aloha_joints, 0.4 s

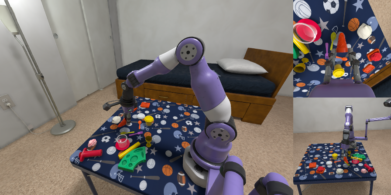R joints -4 24 103 6 41 -61, 371 5 561, 20 -7 -98, 85 -48 21, 32. Camera 49 323 925, 47 -74 -47, -84 -54 0
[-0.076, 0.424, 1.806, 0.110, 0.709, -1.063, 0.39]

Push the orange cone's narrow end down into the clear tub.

[-0.307, 0.425, 1.765, 0.454, 0.785, -1.329, 0.34]
